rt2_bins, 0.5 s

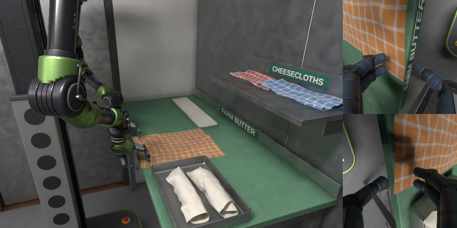R 232 -103 811, 61 0 -79, 79 0 61, 45, tips 0 -31 145, 12 31 146, -12 30 147. L 236 123 812, 62 0 -79, -79 0 -62, 45, tips 0 32 145, 12 -31 147, -12 -30 147. Base. Camera 95 -953 1393, 28 88 -39, 95 -31 -1

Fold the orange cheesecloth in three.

0 128 128 117 128 128 128 165 128 128 128 128 128 128 128 128 128 128 128 117 128 128 128 165 128 128 128 128 128 128 128 128 128 128 128 128
